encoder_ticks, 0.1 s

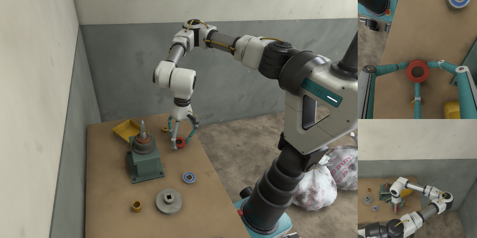R joints 94 73 -99 125 -96 83 -113, 375 -268 13, 0 0 -100, 97 -26 0, 51, tips 0 -31 198, 29 16 199, -27 17 199. Torso joints 293. Camera 665 283 648, -35 -69 -63, -91 41 6
3120,2884,925,3474,958,2990,766,51,0,-31,198,29,16,199,-27,17,199,293

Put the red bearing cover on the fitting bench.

3119,2886,926,3474,959,2990,758,52,0,-32,198,30,16,199,-28,17,199,293
